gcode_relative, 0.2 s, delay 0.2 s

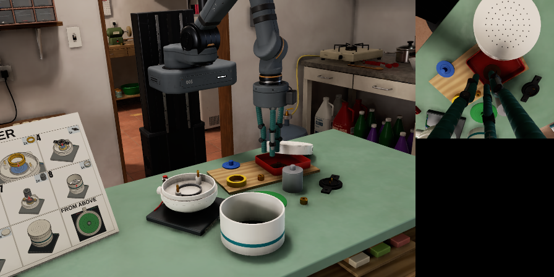R 505 67 73, 0 0 -100, -3 100 0, 28. Camera 1381 -589 499, -84 43 -33, 47 88 -6

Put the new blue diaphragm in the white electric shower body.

G91 G1 X-30.0 Y-29.3 Z-3.9
